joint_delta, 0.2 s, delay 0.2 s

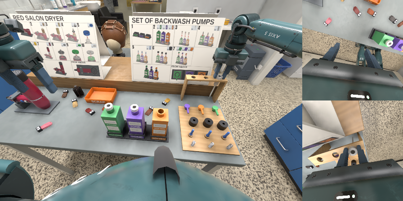R joints 101 32 -103 57 -79 90 -151, 601 -276 154, 0 -1 -100, -10 -100 1, 27. L joints 123 79 -95 120 -70 110 -133, 331 352 256, 1 0 -100, 6 -100 0, 76. Torso joints 344. Base. Head 5 46. Camera 109 8 465, 69 6 -72, 9 -100 0

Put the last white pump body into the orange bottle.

R506498501496501509499485 B500500500
